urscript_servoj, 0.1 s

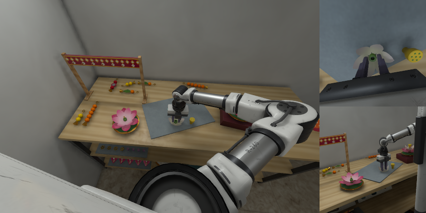R joints 46 98 -111 115 -91 68 -127, 675 55 31, 0 0 -100, 24 -97 0, 26. Torso joints 633. Base. Camera 243 23 661, 61 19 -76, 30 -95 0
servoj([0.8106, 1.7120, -1.9358, 1.9986, -1.5927, 1.1793, -2.2195])
rq_move(195)
set_torso([0.633])
set_base([0.000, 0.000, 0.0000])

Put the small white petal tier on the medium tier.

servoj([0.8105, 1.7105, -1.9372, 1.9976, -1.5934, 1.1780, -2.2197])
rq_move(255)
set_base([0.000, 0.000, 0.0001])
